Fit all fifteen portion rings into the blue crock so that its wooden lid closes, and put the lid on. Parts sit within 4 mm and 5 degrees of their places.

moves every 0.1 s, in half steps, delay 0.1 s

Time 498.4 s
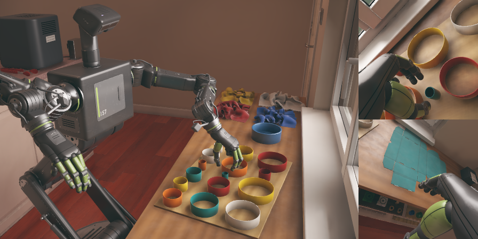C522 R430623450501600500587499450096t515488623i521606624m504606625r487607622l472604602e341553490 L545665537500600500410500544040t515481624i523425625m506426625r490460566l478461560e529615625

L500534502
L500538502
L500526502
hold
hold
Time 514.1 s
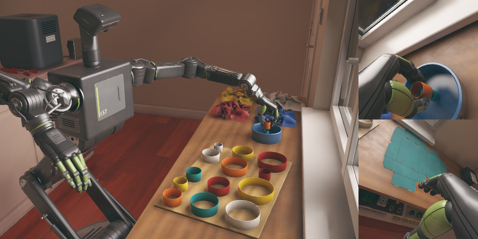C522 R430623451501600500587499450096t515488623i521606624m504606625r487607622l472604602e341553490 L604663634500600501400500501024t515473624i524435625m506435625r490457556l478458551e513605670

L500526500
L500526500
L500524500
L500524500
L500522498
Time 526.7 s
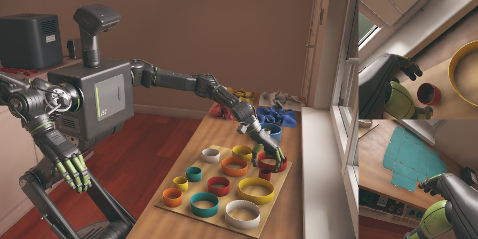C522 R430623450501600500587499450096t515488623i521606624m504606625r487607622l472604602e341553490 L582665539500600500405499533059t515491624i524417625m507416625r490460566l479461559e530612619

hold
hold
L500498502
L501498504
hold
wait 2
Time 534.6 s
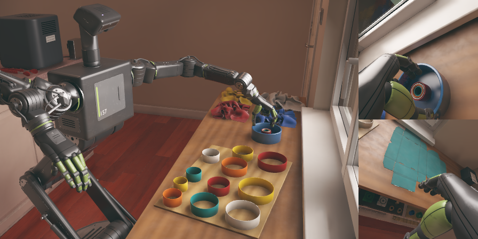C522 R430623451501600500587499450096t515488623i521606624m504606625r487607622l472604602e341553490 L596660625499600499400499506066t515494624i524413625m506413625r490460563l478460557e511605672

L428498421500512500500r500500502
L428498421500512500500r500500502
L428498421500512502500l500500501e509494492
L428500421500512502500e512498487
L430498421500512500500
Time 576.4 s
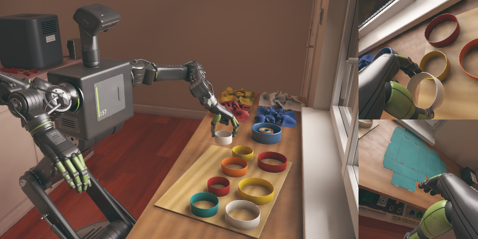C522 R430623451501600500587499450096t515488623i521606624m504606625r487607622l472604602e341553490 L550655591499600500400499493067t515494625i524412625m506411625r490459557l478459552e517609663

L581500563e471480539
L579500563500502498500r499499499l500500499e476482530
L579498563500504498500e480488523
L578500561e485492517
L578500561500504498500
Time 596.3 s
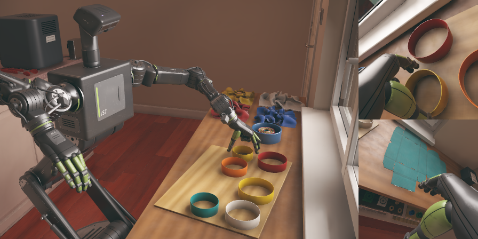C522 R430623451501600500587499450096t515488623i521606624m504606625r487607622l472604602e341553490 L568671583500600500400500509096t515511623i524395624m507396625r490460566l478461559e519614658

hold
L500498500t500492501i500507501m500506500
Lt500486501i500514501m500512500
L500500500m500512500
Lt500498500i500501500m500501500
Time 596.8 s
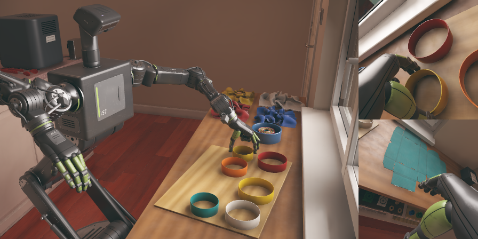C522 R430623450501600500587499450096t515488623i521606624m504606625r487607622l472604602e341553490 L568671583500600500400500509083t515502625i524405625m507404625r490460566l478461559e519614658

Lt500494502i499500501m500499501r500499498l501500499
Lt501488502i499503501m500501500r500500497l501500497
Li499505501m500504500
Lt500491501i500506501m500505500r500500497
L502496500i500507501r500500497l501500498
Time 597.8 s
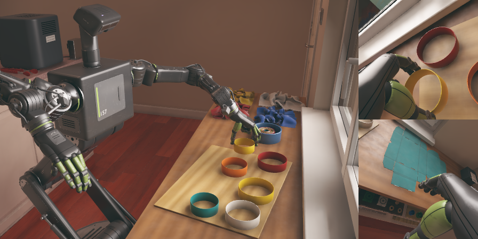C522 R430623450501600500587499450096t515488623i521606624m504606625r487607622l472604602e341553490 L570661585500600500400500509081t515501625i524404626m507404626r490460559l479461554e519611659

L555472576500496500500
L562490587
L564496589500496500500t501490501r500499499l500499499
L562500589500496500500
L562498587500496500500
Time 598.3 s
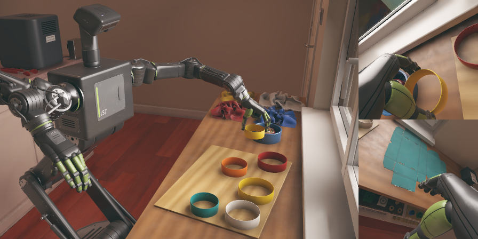C522 R430623451501600500587499450096t515488623i521606624m504606625r487607622l472604602e341553490 L585655607500600500400500505081t515501625i524404626m507404626r490459557l478459552e514606668

L562500587500496500500r499499499l500499499
L561500583500496498500
L555502576500496498500
L547506566
L532514542
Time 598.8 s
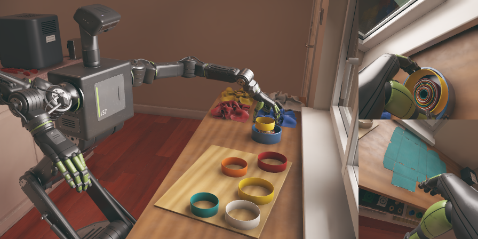C522 R430623451501600500587499450096t515488623i521606624m504606625r487607622l472604602e341553490 L601656630499600499400499502081t515501625i524404626m507404626r490458556l478458551e512605671

L517520521502498500500
L506514507
L500504502
L500498500500500498500
hold
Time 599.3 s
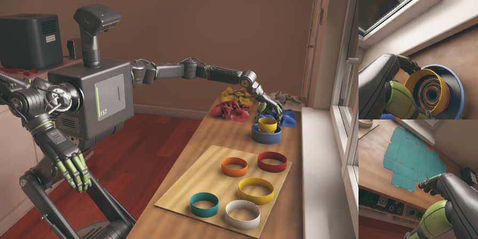C522 R430623451501600500587499450096t515488623i521606624m504606625r487607622l472604602e341553490 L604660635499600500400499501081t515501625i524404626m507404626r490458556l478458551e513606670

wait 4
L497498497
hold
hold
L500498500
hold
L500502500
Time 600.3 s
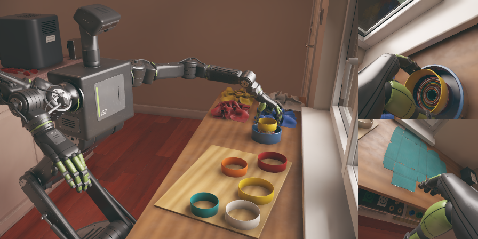C522 R430623451501600500587499450096t515488623i521606624m504606625r487607622l472604602e341553490 L604660634500600500400500501081t515501625i524404626m507404626r490458556l478458551e512606670

L500508500
L500516498e503496497
L498520498
L500520498
L500522500
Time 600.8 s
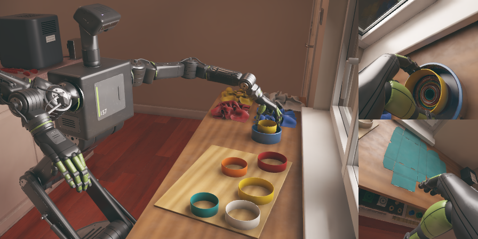C522 R430623451501600500587499450096t515488623i521606624m504606625r487607622l472604602e341553490 L604663634500600500400500502081t515501625i524404626m507404626r490458556l478458551e513606670

L500516500
L498512500
L500508500
hold
hold
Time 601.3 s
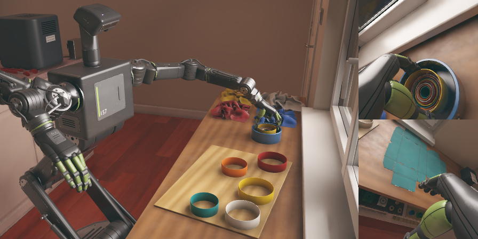C522 R430623451501600500587499450096t515488623i521606624m504606625r487607622l472604602e341553490 L604667634500600500400500501081t515501625i524404626m507404626r490458556l478458551e513608669

hold
Lt501495500i499503500m500502500
L498496498t500501500i500501500m500501500
Lt500502500i500498500m500498500
L500494500t500503500i500496500m500496500
L500480500
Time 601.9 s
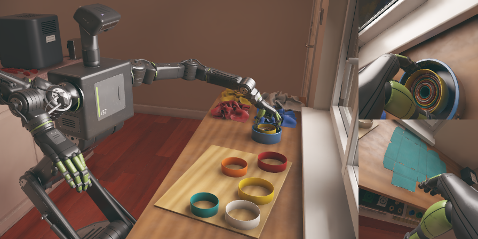C522 R430623451501600500587499450096t515488623i521606624m504606625r487607622l472604602e341553490 L604667634500600500400500502085t515503625i524403626m507403626r490458556l478458551e513608669

L500468500m500497500r500501502l500501501
L500476498t500502500i500499500r500500504l501502503
Lt500502500i500499500r500501503l501502506
L500498498t500502500r500501506l500501504
Ll500500502
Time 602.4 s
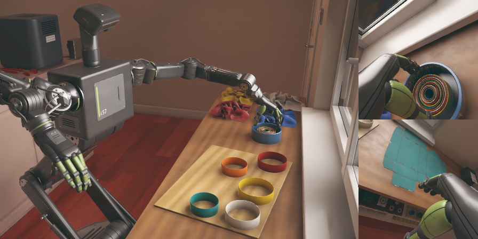C522 R430623451501600500587499450096t515488623i521606624m504606625r487607622l472604602e341553490 L604663634500600500400500501092t515507625i524399625m507399626r490459560l478460555e512606670

Lt500501500r500500501l500500502
Lt500504499i500495498m500497499r500499500l501500502
Lt499513495i499485493m499489496r500500513l501501506
Lt498521489i498481490m498480490r497479544l500495531
Lt502524485i497477484m498478487r496437550l495461547
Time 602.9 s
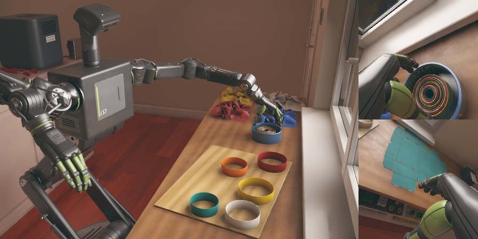C522 R430623451501600500587499450096t515488623i521606624m504606625r487607622l472604602e341553490 L604663634500600500400500501096t515514622i523390622m506393623r490461570l479461561e512606670

Lt500518486i498485488m498485490r497414527l491420525
Lt501508492i499490491m499489491r499434502l491424499
Lt499503496i500496497r502469491l496455482
Lr501487493l500486489
L497496497t500497503i500506505m500506505r501502503l502504504
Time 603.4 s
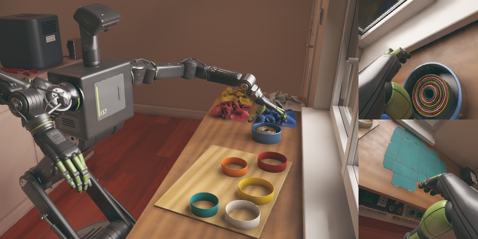C522 R430623451501600500587499450096t515488623i521606624m504606625r487607622l472604602e341553490 L604663634500600500400500501096t515536607i521370607m504371608r487375608l470380589e512606670

L490488484500504500500t500488510i500513511m500511510r500509508l502509509
L481480467500508500500i500513510m500511509r500511509l501512510
L468482444500512500500t500489507i500513509m500512508r500511508l500505504
L456488426500516500500t500494504m500512508r500510507l500504503
L449494413500520500500t500496502i500506503m500505503r500505503l500503502
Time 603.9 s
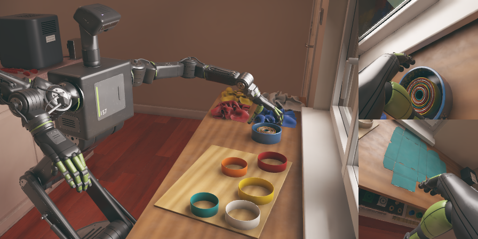C522 R430623451501600500587499450096t515488623i521606624m504606625r487607622l472604602e341553490 L599660625500600500400500509096t515523617i521385619m504384620r487385617l472391599e512606671

L445496407500522500500t500496502i500505503m500505503r500505502
L445498405500522502500t500495502r500502501
L445500405500522502500t500498501i500501500m500502501e513504483
L445500407500522500500t500498500i500505502m500503501e516504478
L445498407498522500500t500498501i500501500m500499500e519504473
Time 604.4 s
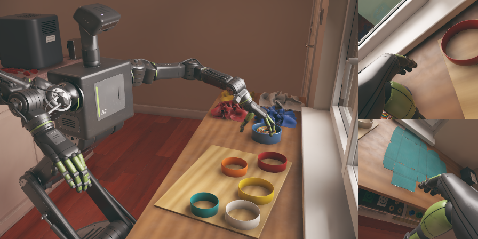C522 R430623451501600500587499450096t515488623i521606624m504606625r487607622l472604602e341553490 L584660599500600500404500529096t515517620i521392622m504391624r488391621l472394601e514607668

L444498408498522500500t500497501i500502501m500501500
L444498408500522500500t500493502i500503501m500501500
L445498405500522500500t500491503i500505502m500503501
L445498407500522500500t500502500i500498499m500499500
L445500407500522500500t500499501i500499500m500501500
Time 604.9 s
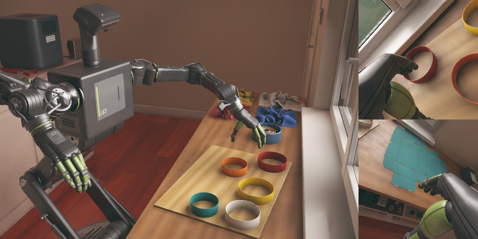C522 R430623451501600500587499450096t515488623i521606624m504606625r487607622l472604602e341553490 L568659573500600500412501548096t515509623i521397625m504393624r488391621l472394601e520610659

L445500407500522500500t500505500i500496499m500498500e526504441
L445498407500522502500m500499500e525506435
L445496407498520500500e521510434
L445498407498520500500
L446498409500522500500
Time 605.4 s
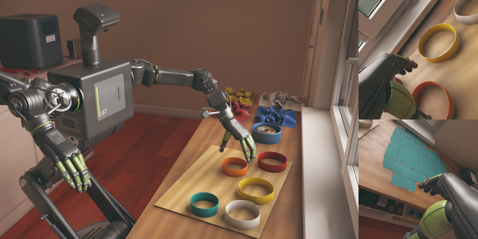C522 R430623450501600500587499450096t515488623i521606624m504606625r487607622l472604602e341553490 L553659547500600499424500565096t515514622i521392623m504392624r488391621l472394601e526613642

L446498409500522500500
L444498408500522500500
L446498409498522500500e503504420
L446498409498522500500e499500420
L444498410498522498500e494500415
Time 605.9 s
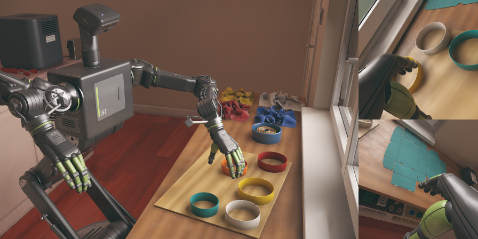C522 R430623450501600500587499450096t515488623i521606624m504606625r487607622l472604602e341553490 L538659521500600500440500580096t515514622i521392623m504391624r487391621l472394601e529615620

L446500409500520498500e489498412
L447504413500520500500
L450510421498520500500
L463520440498514500500
L478528466498508500500
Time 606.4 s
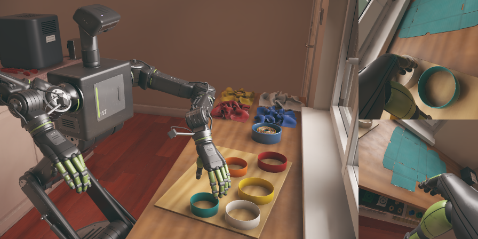C522 R430623450501600500587499450096t515488623i521606624m504606625r487607622l472604602e341553490 L524661497500600500456500590096t515514622i521392623m504391624r488391621l472394601e525615597

L491518488
L498504498
hold
hold
hold
hold
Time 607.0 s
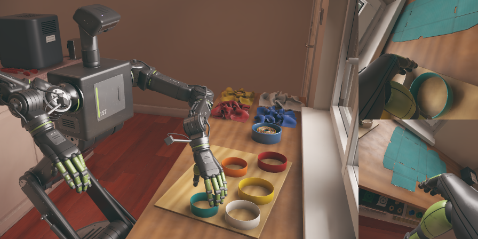C522 R430623450501600500587499450096t515488623i521606624m504606625r487607622l472604602e341553490 L522665494500600499458501591096t515514622i521392623m504391624r487391621l472394601e523618592

L501498504
L501498506
hold
hold
hold
L500514498
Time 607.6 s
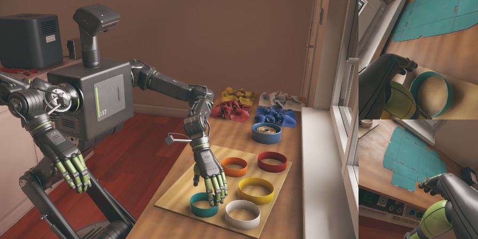C522 R430623450501600500587499450096t515488623i521606624m504606625r487607622l472604602e341553490 L522665494500600499458501591096t515514622i521392623m504391624r487391621l472394601e524618593

L499528496
L500530498
L500524500
L500514502
hold
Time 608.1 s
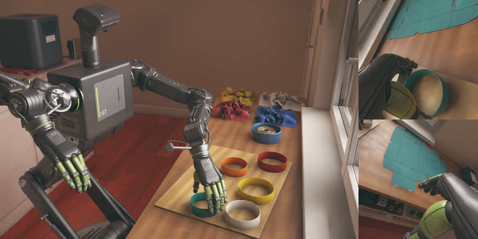C522 R430623450501600500587499450096t515488623i521606624m504606625r487607622l472604602e341553490 L522672493500600499458500591096t515514622i521392623m504391624r487391621l472394601e522621592

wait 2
L500498502t500494502i500506502m500505501r500506501l500507504
L500500502
hold
Li500504500m500506500r500505500
Lt500495501i500503500m500501500
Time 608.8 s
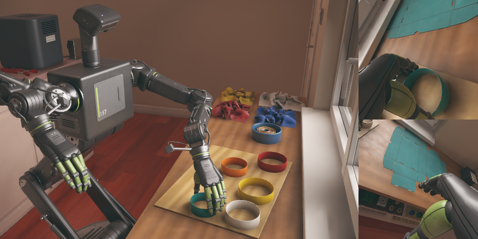C522 R430623450501600500587499450096t515488623i521606624m504606625r487607622l472604602e341553490 L522672493500600499458500591096t515509624i521398625m504396625r488396622l472400604e522622592

Lt500480503i500510502m500505501
Lt501464502i500517503m500508501r500504500l500502501
Lt501465501i499520503
Lt501471500m500509500r500503500l500502502
L498494502t501474501
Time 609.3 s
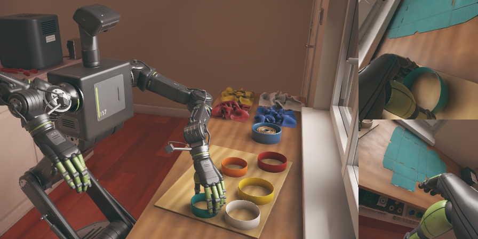C522 R430623450501600500587499450096t515488623i521606624m504606625r487607622l472604602e341553490 L522672494500600499458500591088t515502626i521399625m504399626r488403621l472402605e522622592

L498478502t501476501i499520502
L501456504t501479501i499515502m500507500
L507438513t500481501i499513502e514462507
L514428526500496500500t500483501i499512502m501505500
L530444553500488500500t500487502i499510502m501504501
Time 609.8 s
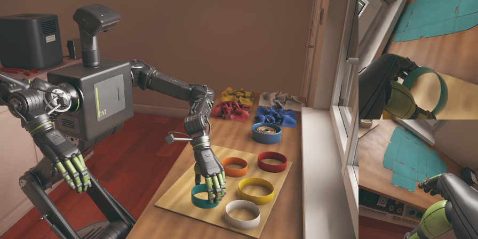C522 R430623450501600500587499450096t515488623i521606624m504606625r487607622l472604602e341553490 L523662495500600499458501591088t515503625i521400625m504400625r488404621l472405607e524617593

L545468578500482500500t500490502i499508502m501503501
L552486589500480500500t500492501i499507501m500502500
L552494591500480500500t500490502i499510502m500503500
L552498589502480500500t501483502i499513502m500505500e509494582
L554500589502478502500e505492581
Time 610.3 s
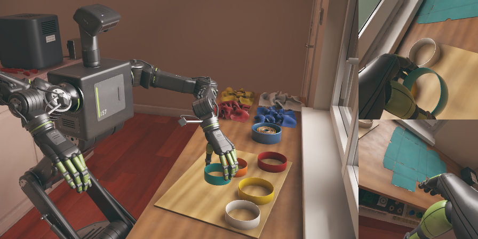C522 R430623450501600500587499450096t515488623i521606624m504606625r487607622l472604602e341553490 L536655517501600499442501582089t515505625i521400625m504400626r488404621l472405607e529614612

L554500591500478502500m501504500r500501500e501492580
L552500591500480500500
L552498591502480500500
L552498591502480500500t500484501
L552500589500480500500
